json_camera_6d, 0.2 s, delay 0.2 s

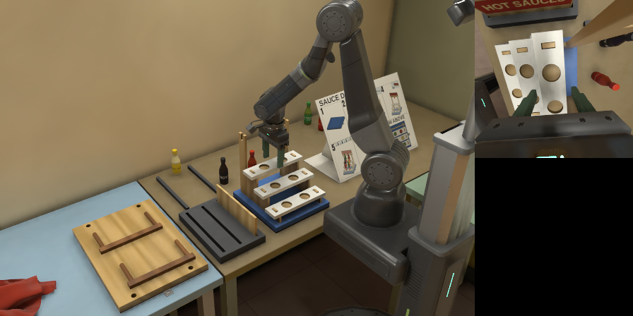R 123 4 1630, 3 85 53, -56 -42 71, 69. Base. Camera 1844, -3 -85 -53
{"arm": {"position": [0.123, 0.004, 1.630], "rotation": [-0.831, 0.311, -0.461, -0.556, -0.424, 0.715], "gripper": 0.069}, "base": [0.000, 0.000, 0.000]}

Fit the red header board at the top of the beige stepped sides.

{"arm": {"position": [0.116, -0.018, 1.592], "rotation": [-0.942, 0.197, -0.272, -0.335, -0.492, 0.803], "gripper": 0.066}, "base": [0.000, 0.000, 0.000]}
